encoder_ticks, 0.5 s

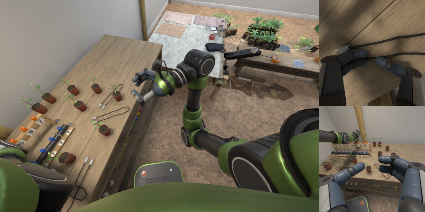R joints -8 22 140 104 -109 83, 386 48 1272, 24 92 -31, 97 -26 0, 27, tips 0 -23 129, 12 22 131, -12 22 131. L joints 64 53 30 -35 -71 -129, 308 837 865, -18 -18 -97, -37 92 -11, 17, tips 0 16 128, 12 -18 131, -12 -19 132. Torso joints 618. Base. Camera 100 -7 1608, 51 -7 -86, -13 -99 0
1959,2303,3636,3226,810,2998,27,0,-23,129,12,22,131,-12,22,131,2772,2655,2391,1652,1242,576,17,0,16,128,12,-18,131,-12,-19,132,618,0,0,2048

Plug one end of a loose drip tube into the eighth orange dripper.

1960,2303,3637,3227,810,2999,28,0,-23,130,12,22,131,-12,22,131,2771,2624,2517,1662,1164,521,20,0,19,130,12,-18,131,-12,-18,131,618,0,0,2048
